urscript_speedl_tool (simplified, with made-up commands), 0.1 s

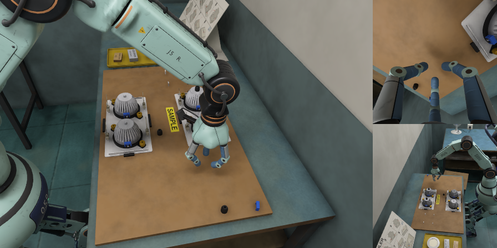R 78 558 453, -1 100 0, 90 1 44, 33, tips 0 -24 147, 21 12 147, -21 12 147. Base. Camera 637, 3 69 73, 100 -4 0

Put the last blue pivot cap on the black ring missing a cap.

speedl(in_tool([-0.226, 0.138, 0.028, 0.04, -0.01, 0.96]), a=5)
rq_move(196)
set_thumb([0.000, 0.000, 0.000])
set_index([0.000, 0.000, 0.000])
set_middle([0.000, 0.000, 0.000])
set_base([0.000, 0.000, 0.00])
